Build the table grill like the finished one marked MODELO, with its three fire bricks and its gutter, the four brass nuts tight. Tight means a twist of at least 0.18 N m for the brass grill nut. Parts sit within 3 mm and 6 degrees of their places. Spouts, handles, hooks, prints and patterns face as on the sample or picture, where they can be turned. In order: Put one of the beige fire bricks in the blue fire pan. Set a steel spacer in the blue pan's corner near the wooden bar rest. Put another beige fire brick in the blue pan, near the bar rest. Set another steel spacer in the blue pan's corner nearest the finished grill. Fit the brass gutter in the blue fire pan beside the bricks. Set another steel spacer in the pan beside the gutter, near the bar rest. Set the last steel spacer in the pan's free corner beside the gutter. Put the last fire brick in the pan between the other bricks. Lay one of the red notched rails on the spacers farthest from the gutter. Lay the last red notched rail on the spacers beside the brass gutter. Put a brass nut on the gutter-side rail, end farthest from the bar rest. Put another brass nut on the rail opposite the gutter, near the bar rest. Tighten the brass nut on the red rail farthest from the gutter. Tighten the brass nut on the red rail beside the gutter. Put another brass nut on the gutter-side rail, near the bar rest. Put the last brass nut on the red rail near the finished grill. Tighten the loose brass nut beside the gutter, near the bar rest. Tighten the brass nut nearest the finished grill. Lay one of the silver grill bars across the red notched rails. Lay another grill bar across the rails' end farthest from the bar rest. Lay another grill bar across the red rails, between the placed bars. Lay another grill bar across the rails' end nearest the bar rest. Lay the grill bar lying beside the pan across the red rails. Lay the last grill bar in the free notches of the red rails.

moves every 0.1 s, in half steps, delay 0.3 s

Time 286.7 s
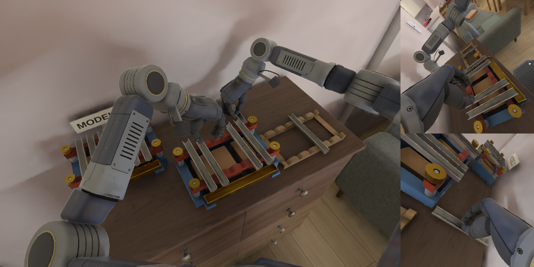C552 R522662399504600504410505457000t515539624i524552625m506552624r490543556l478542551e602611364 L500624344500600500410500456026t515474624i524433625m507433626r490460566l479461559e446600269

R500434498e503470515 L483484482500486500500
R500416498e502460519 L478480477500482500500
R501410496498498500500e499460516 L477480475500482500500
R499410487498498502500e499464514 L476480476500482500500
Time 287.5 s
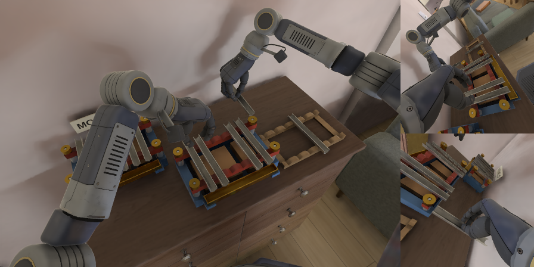C552 R521638397504600503410504457000t515539624i524552625m505552625r490543556l478542551e604602368 L493618338500600500420500441026t515474624i524433625m507433626r490460566l479461559e443599261

R488496412e508522491 L478482477500482500500
R487506411498500502500e504524491 L480482479500482500500
R487508411e500524490 L481484482500486500500
R488510412498498502500e498522491 L488490487500492500500
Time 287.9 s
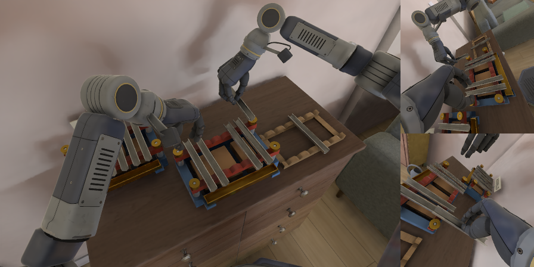C552 R519630382503600501410503457000t515539624i524552625m505552625r490543556l478542551e607602368 L487614333500600500429500429026t515474624i524433625m507433626r490460566l479461559e441598254

R488510412496498501500e496520491
R488512415e492520490
R489518420498500502500e490520490
R494526443
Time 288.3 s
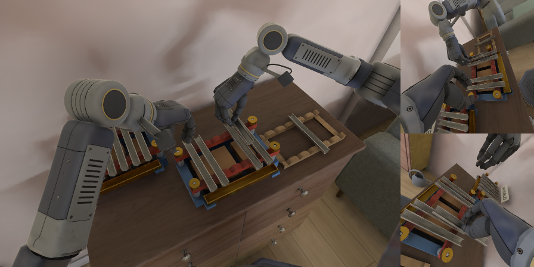C552 R516633362502600500410502456000t515539624i524552625m505552625r490543556l478542551e608607366 L484611330500600500436500423026t515474624i524433625m507433626r490460566l479461559e440597249

R498526471
R501518488
hold
hold
